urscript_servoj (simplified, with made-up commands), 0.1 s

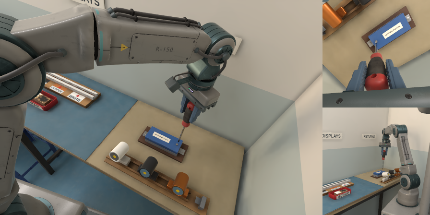R joints 29 22 -21 79 8 81 -12, 433 -366 1041, 1 0 -100, 63 78 0, 33. Torso joints 393. Camera 65 -336 1433, 67 10 -73, 27 -96 12
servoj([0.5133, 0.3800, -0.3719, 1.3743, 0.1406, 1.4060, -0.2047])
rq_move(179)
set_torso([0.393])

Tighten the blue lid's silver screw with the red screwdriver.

servoj([0.5765, 0.3697, -0.2756, 1.3766, 0.1047, 1.4000, -0.7051])
rq_move(200)
